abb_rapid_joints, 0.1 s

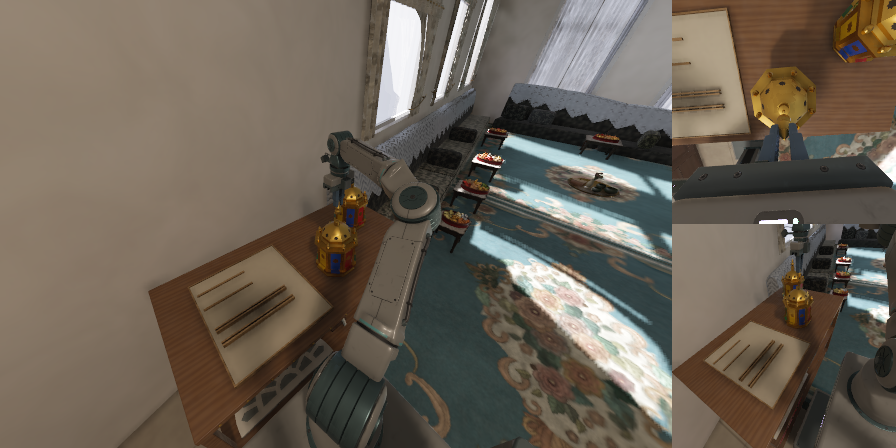R joints -103 -59 -99 69 -57 92 -10, 510 -377 338, 2 1 -100, 1 -100 -1, 13. Torso joints 532. Base. Camera -13 121 796, 58 -54 -61, -68 -74 1
MoveAbsJ [-102.5,-59.3,-98.8,69.3,-56.7,92.5,-10.0], vmax, fine, tool0;
g_MoveTo 13.2;
Set_torso [532.0];
Set_base [0.0,0.0,0.0];

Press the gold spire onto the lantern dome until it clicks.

MoveAbsJ [-102.4,-59.3,-98.8,69.4,-56.7,92.4,-10.0], vmax, fine, tool0;
g_MoveTo 0.0;
